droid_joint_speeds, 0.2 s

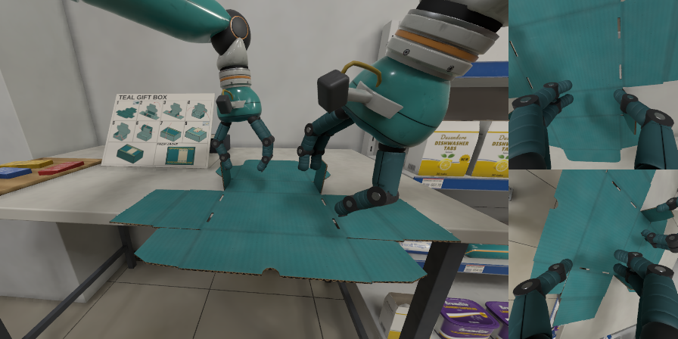R joints 112 66 -92 134 62 -59 75, 441 -68 99, 41 29 -87, 77 41 50, 60, tips 0 -39 146, 12 38 147, -12 38 147. L joints 114 42 -92 73 108 -75 -50, 578 64 84, -2 -10 -100, 20 97 -10, 60, tips 0 39 145, 12 -38 146, -12 -38 147. Torso joints 431. Base. Head 5 18. Camera 196 8 191, 95 9 -30, 9 -100 0

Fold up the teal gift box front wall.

[-0.02, -0.81, 0.09, 0.14, -0.02, -1.09, 1.76, 0.52, 0.000, 0.000, 0.000, 0.000, 0.000, 0.000, 0.000, 0.000, 0.000, -0.06, -0.17, -0.10, -0.04, -0.19, 0.00, 0.01, 0.52, 0.000, 0.000, 0.000, 0.000, 0.000, 0.000, 0.000, 0.000, 0.000, 0.000, 0.000, 0.000, 0.00, 0.00, 0.00]
